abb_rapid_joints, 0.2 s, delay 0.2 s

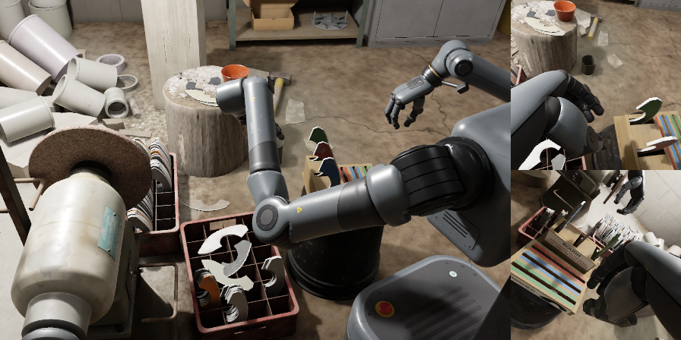R joints 18 55 -18 128 75 -75 -17, 480 -153 528, 1 0 -100, 39 92 0, 15, tips 16 31 124, 25 62 124, 6 62 124, -13 40 67. L joints 31 40 -14 94 73 -83 33, 602 181 522, -39 -56 -73, -92 21 33, 26, tips 17 -25 124, 25 -68 125, 6 -68 125, -14 -68 121. Torso joints 233. Base. Camera -305 760 1302, 66 -38 -65, -48 -88 2
T_ROB_R: MoveAbsJ [17.8,54.9,-18.1,128.5,74.8,-75.4,-17.1], vmax, fine, tool0;
T_ROB_R: g_MoveTo 14.9;
T_ROB_R: Set_thumb [16.5,30.7,123.6];
T_ROB_R: Set_index [24.9,61.9,124.4];
T_ROB_R: Set_middle [5.6,62.3,124.5];
T_ROB_R: Set_ring [-13.1,40.2,66.7];
T_ROB_L: MoveAbsJ [31.0,39.8,-13.7,93.6,73.5,-83.0,33.2], vmax, fine, tool0;
T_ROB_L: g_MoveTo 26.0;
T_ROB_L: Set_thumb [17.0,-25.4,123.8];
T_ROB_L: Set_index [25.4,-68.0,124.7];
T_ROB_L: Set_middle [5.6,-67.9,124.7];
T_ROB_L: Set_ring [-14.5,-68.4,121.2];
Set_torso [232.8];
Set_base [0.0,0.0,0.0];

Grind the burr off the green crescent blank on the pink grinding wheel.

T_ROB_R: g_MoveTo 15.2;
T_ROB_R: Set_thumb [16.5,30.1,123.4];
T_ROB_R: Set_index [24.5,62.2,124.4];
T_ROB_R: Set_middle [5.6,62.4,124.3];
T_ROB_R: Set_ring [-13.1,40.2,66.9];
T_ROB_L: MoveAbsJ [30.2,31.8,-9.8,83.5,82.5,-76.6,22.4], vmax, fine, tool0;
T_ROB_L: Set_thumb [17.1,-25.5,123.8];
T_ROB_L: Set_index [25.3,-68.1,124.7];
T_ROB_L: Set_middle [5.6,-68.3,124.7];
T_ROB_L: Set_ring [-14.8,-68.2,121.1];
